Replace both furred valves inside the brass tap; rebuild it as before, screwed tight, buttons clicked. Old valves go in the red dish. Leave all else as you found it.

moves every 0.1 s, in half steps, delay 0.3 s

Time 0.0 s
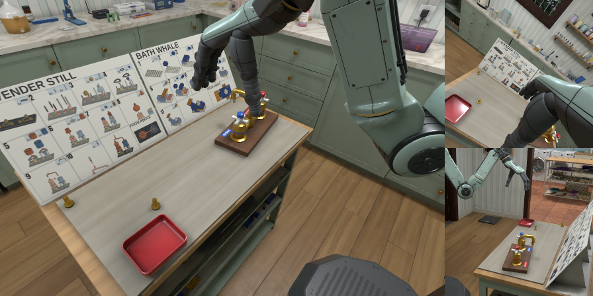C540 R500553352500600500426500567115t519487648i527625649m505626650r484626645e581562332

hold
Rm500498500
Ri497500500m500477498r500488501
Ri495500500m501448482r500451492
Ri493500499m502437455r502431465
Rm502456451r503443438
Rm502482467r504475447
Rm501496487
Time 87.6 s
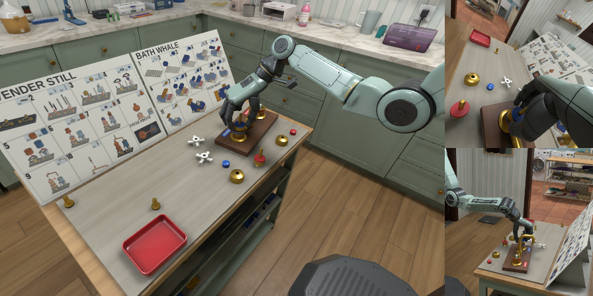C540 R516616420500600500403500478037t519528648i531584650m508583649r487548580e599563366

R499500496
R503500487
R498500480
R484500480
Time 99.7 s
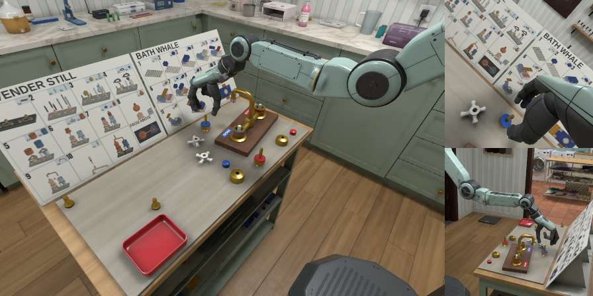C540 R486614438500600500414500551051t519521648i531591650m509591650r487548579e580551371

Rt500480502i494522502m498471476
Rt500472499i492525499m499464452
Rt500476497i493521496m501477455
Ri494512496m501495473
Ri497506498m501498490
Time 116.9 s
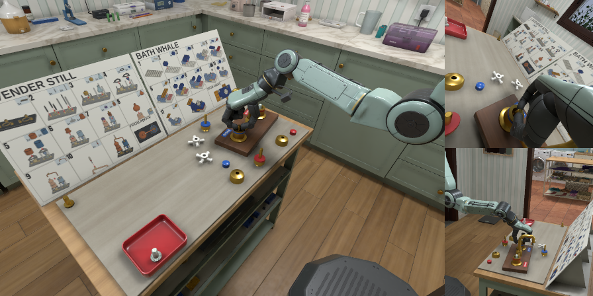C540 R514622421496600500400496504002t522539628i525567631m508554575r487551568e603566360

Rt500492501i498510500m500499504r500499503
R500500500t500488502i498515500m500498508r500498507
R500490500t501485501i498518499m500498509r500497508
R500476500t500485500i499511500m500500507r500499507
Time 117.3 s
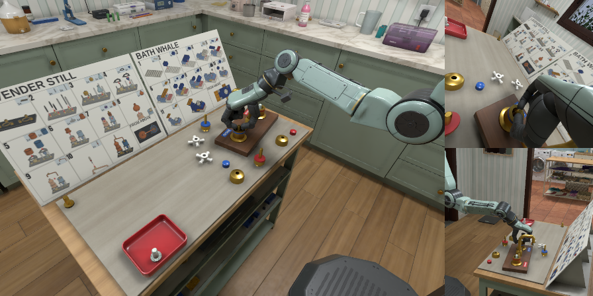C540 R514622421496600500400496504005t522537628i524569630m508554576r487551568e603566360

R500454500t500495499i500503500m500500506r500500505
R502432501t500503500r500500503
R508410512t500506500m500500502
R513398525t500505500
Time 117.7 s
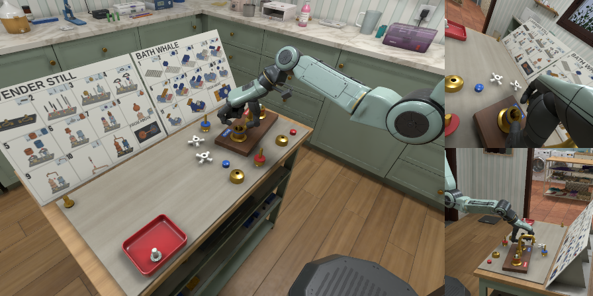C540 R515619421496600500400496504031t522520629i522588630m508552586r487549577e603566360

R525410545
R539434564m500500501
R551462583
R557486598
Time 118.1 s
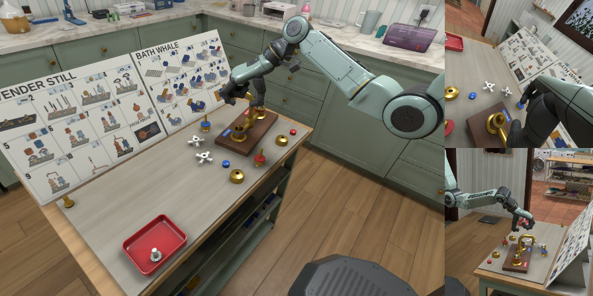C540 R517599425496600501400496504024t522526629i523586630m508552589r487548579e602565363

R559510598
R554528589
R542550567
R527566544
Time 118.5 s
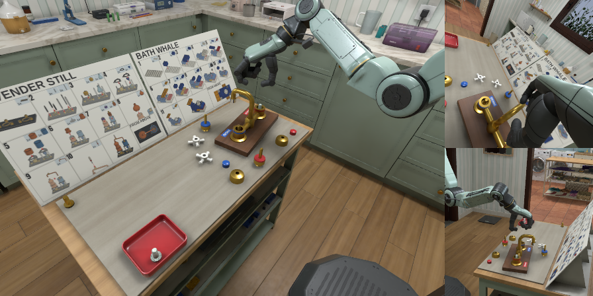C540 R528592444496600500400496504023t522527629i523586630m508552590r487548579e602560375

R512564521
R505550509
R501528502
hold
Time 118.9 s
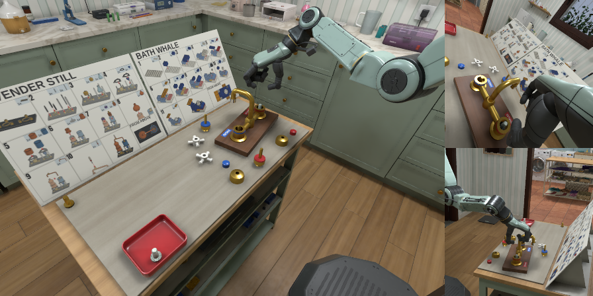C540 R537604457496600499400496503023t522527629i523586630m508552590r487548579e605556383

R499500498
hold
R499504498t500501500i500499500
R499520498t500504500i500495500
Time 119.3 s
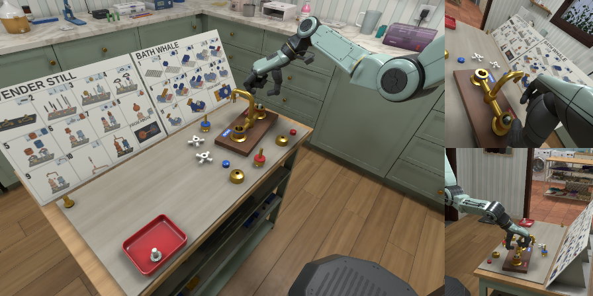C540 R537609458496600500400496504023t522527629i523586630m508552590r487548579e605556384

R499540498t500504500
R500546500t500504500i500496501
R500542500i500496501
R500532500t500502500i501495500
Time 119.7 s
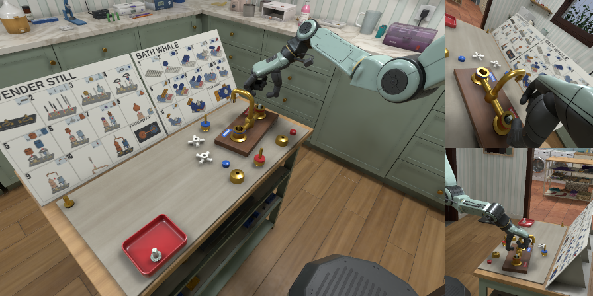C540 R537613457496600500400496504020t522529629i523583630m508552590r487548579e605556383

R500524500t500502500i501494500
R500512500t500503500i501495500
Rt500503500i500495500
Rt500503500i501495500
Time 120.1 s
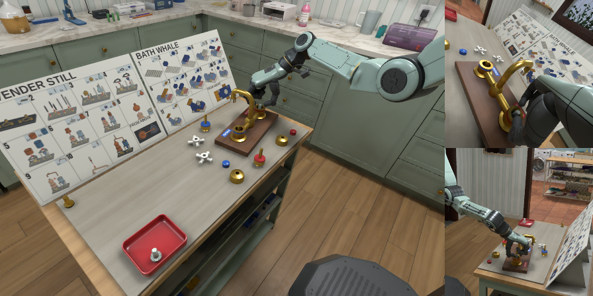C540 R537621457496600500400496504013t522533629i523578631m508552590r487548579e605556384

Rt500503500i501495500
Rt500503500i501495500
Rt500503500i500495500
Rt500504500i500495500
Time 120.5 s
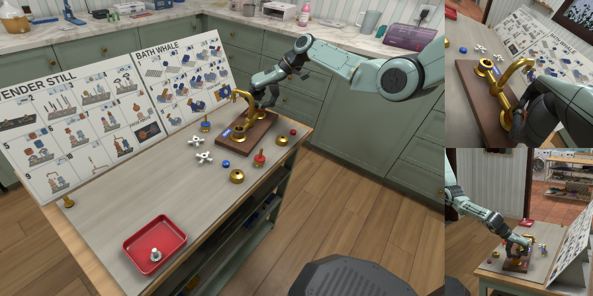C540 R537622457496600500400496504006t523536629i524571631m508552590r487548579e605555384

Rt500500499i500499499
Rt500503498i501497498m500500498r500500499
Rt500505497i501495496m500499496r500500496
Rt501507497i501494496
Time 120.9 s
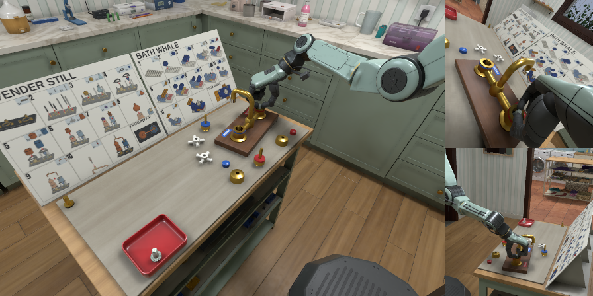C540 R537622457496600500400496504001t522539629i525566632m508552590r487548579e605556384

R500498500m500500496r500500496
R500488500t501508497i501493497m500500496r500500497
R500474500m500500496r500500497
R500466500m500500496r500501497
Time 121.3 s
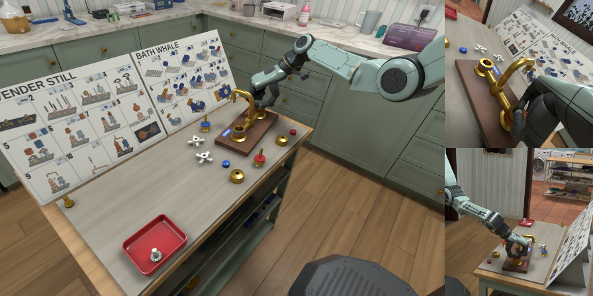C540 R537622457496600500400496504000t522540628i525566630m508551586r487548575e605556384

R500466500
R500478500m500500496r500501497
hold
Rm500501497r500501498
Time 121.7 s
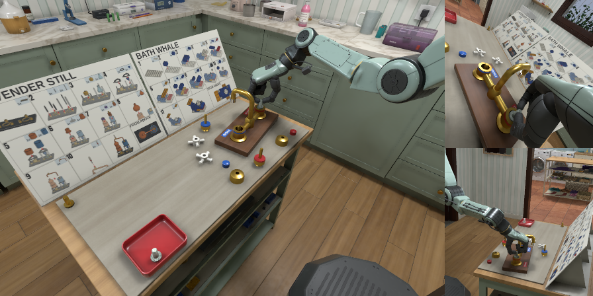C540 R537616457496600500400496504000t522540628i525566630m508552581r487549571e605556383

hold
R500494500m500502499r500502499
R506476498500498500500
R515456494500494500500
R541450484500490500500
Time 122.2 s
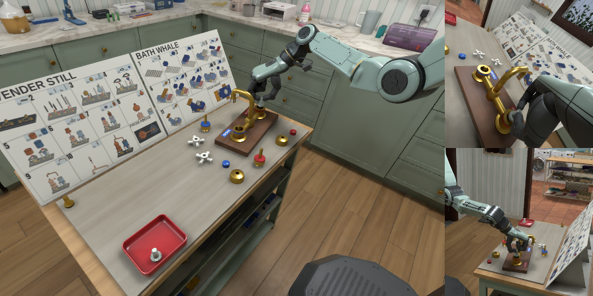C540 R537615457496600500400496504000t522540628i525566630m508553577r487550569e605556383

R572456474500486500500
R600472464498480501500
R615488459498476499500
R615500459498478499500
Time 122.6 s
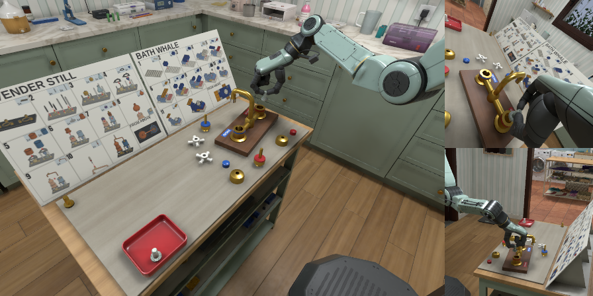C540 R541607456496600501400496499000t522540628i525566630m508554576r487552568e607557382

R604506462498482499500
R577508472498488499500
R551510481498492499500
R524508491
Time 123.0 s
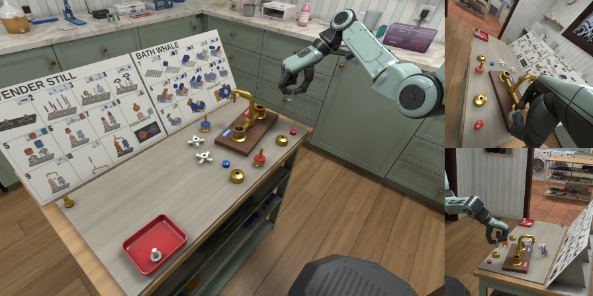C540 R564603447495600500401495484000t522540628i525566630m508554576r487552568e618563376

hold
hold
R499500498499500498500
hold
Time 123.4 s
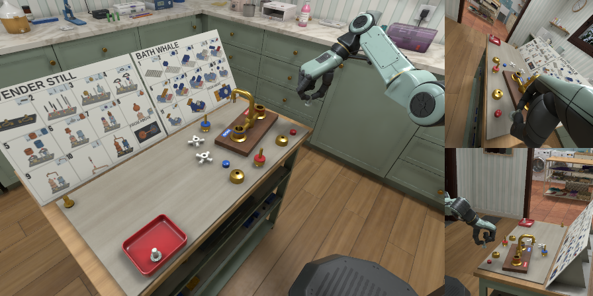C540 R576604443495600499403495478000t522540628i525566630m508554576r487552568e622565372

hold
B500500504
B500500510
B500500518
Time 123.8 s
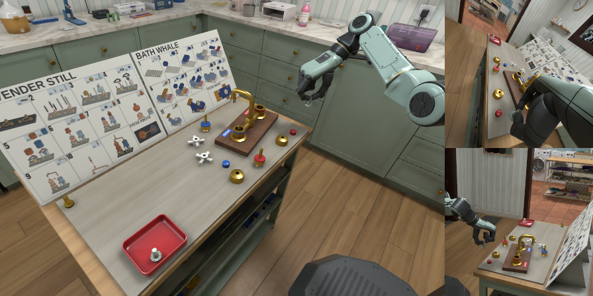C540 R576604443496600499403496478000t522540628i525566630m508554576r487552568e622565372

B500500524
B500500531
B500500537
R498500499 B500500543
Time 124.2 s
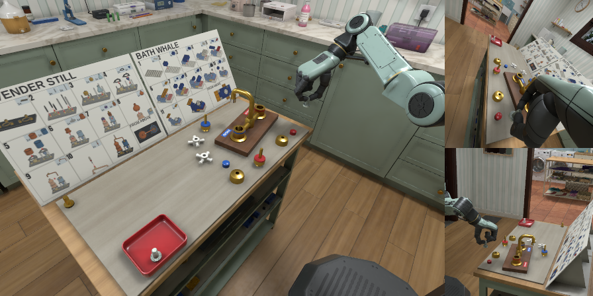C540 R573604441496600499403496475000t522540628i525566630m508554576r487552568e621565372

B500500549
B500500554
B500500557
B500500560
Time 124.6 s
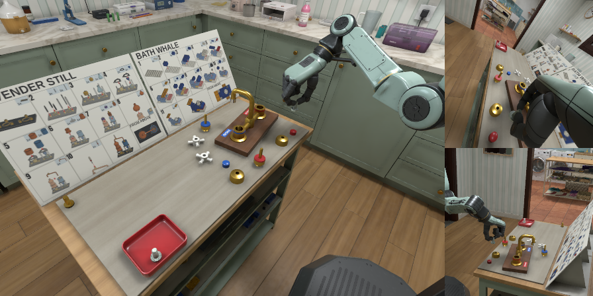C540 R559605432496600498407496465000t522540628i525566630m508554576r487552568e615565369

B500500563
R500498500500498500500 B500500565
B500500567
B500500568
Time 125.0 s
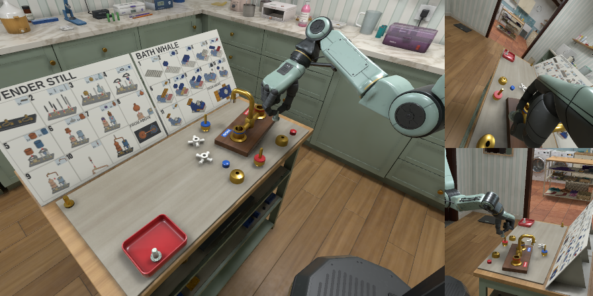C540 R540605415497600498414496449000t522540628i525566630m508554576r487552568e606565362

B500500567
B500500565
B500500564
B500500561
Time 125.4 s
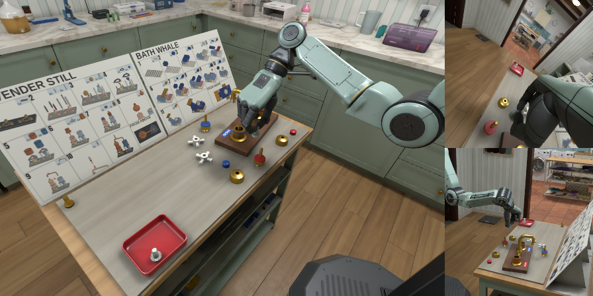C540 R522604392497600497427496432000t522540628i525566630m508554576r487552568e597565354

B500500558
B500500555
B500500550
B500500545
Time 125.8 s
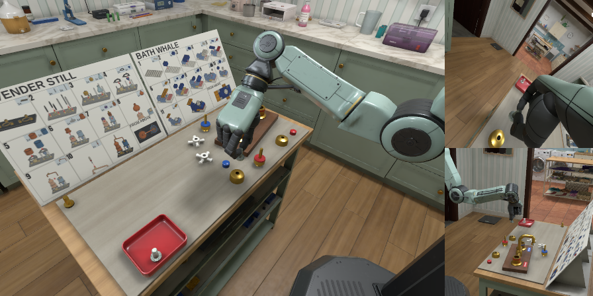C540 R510604366498600497442496419000t522540628i525566630m508554576r487552568e590565344

B500500539
B500500533
R501500502 B500500526
B500500520
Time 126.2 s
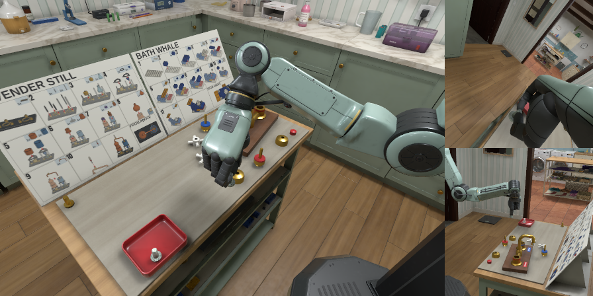C540 R504604344499600497455496411000t522540628i525566630m508554576r487552568e587565335

B500500513
R501500502
R501500502500502500500 B505500501
B516500500
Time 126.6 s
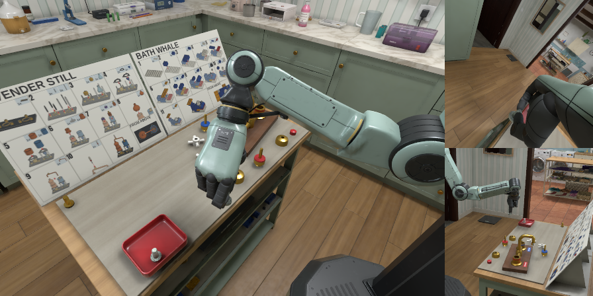C540 R502604332499600496463496407000t522540628i525566630m508554576r487552568e585565330

R498500499500500500500 B529500500
R493504498 B540500499
B548500499
B552500500
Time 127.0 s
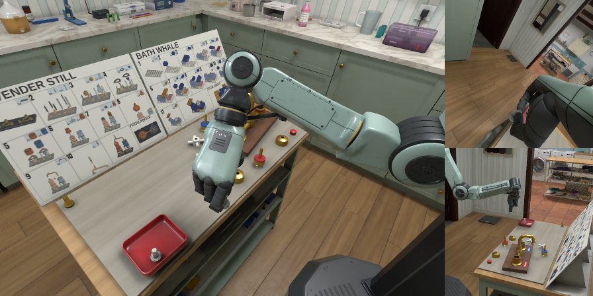C540 R500604331498600496463496407000t522540628i525566630m508554576r487552568e583565328

B552500500
Rt501507498r500500499 B547500500
B540500500
B530500500
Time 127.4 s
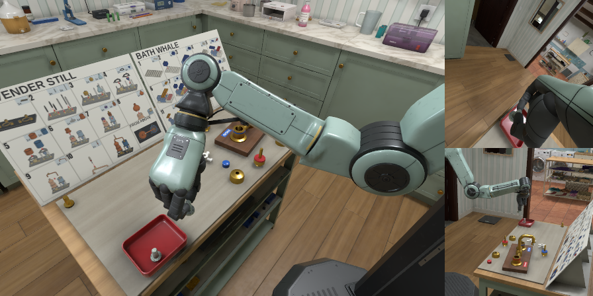C540 R479605326499600496464496407000t522540628i525566630m508554576r487552568e563565324

B518500500
hold
hold
hold
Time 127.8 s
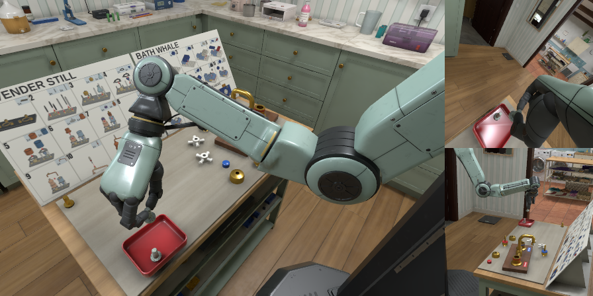C540 R461605321499600496464496407000t522540629i525566631m508554576r487552567e546565320

hold
hold
hold
hold
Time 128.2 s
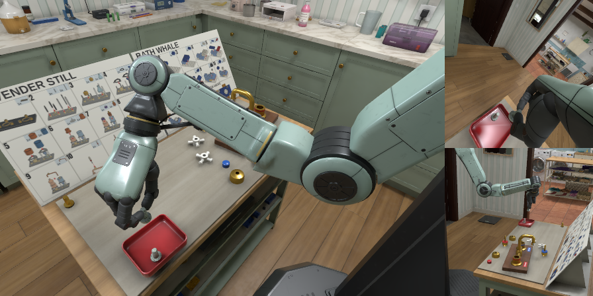C540 R461604321499600496464496407000t522540629i525566631m508554576r487552567e544565319

hold
R500502500
R500514500e500514500
R500532500e500532500
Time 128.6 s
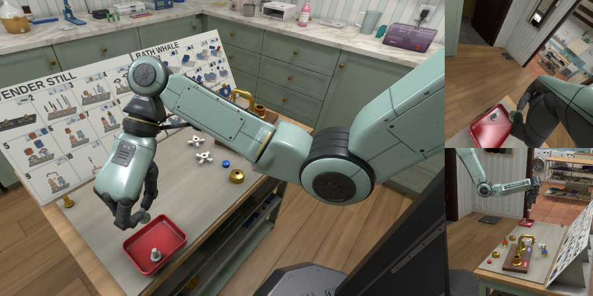C540 R460605321499600496464496407000t522540629i525566631m508554576r487552567e544565319

R500544500e500542500
R500548500e500542500
R500548500e502542499
R500540500e500542500
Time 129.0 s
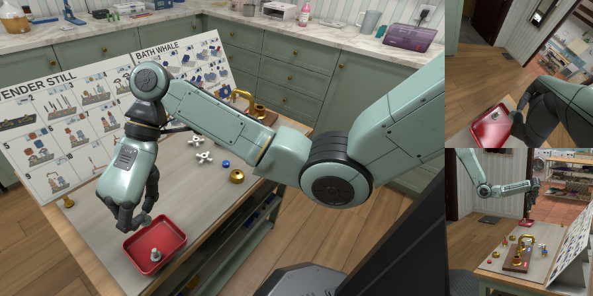C540 R460608321499600496464496407000t522540629i525566631m508554576r487552567e544568319

R500524500e498538501
hold
hold
hold
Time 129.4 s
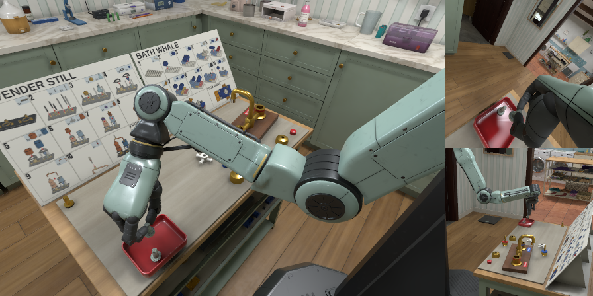C540 R460619321499600496464496407000t522540629i525566631m508554576r487552567e544578319

hold
hold
R498512507
R496526516500502500500
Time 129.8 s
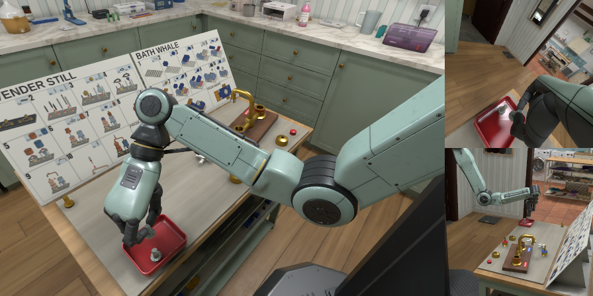C540 R460619321499600496464496407000t522540629i525566631m508554576r487552567e544580319

R497534511
R499538504
R500536500
R500530500
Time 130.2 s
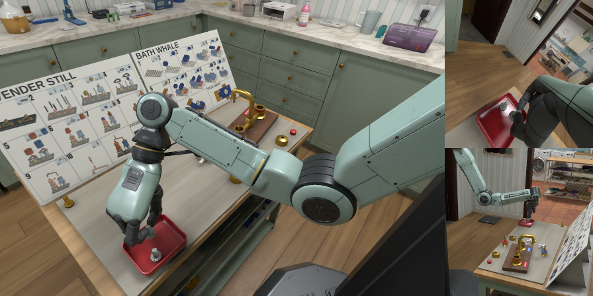C540 R460623323499600496463496407000t522540629i525566631m508554576r487552567e544580320

R500516500
hold
R502500499
hold
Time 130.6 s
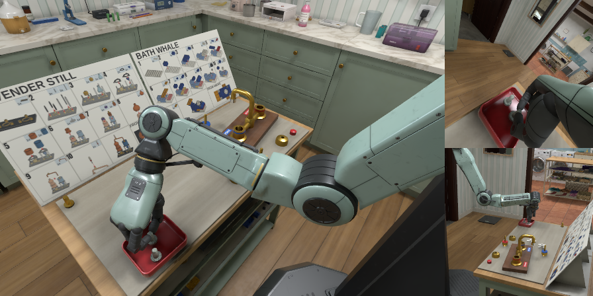C540 R460630323499600496463496407000t522540629i525566631m508554576r487552567e544580320

R500500500
hold
Rt501503499i501496498
R500502500t501500500i500499500
R500504500t500499500i500501500
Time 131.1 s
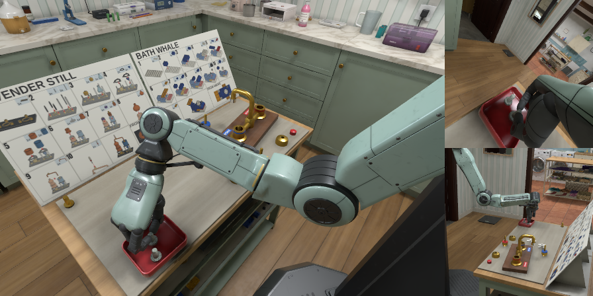C540 R460631323499600496463496407000t522540629i525566631m508554576r487552567e545580320

hold
Rt500499500i500501500
Ri500501500
Rt500495500i499506499m500500501r500500501
Rt500491501i499512499m500499506r500498506
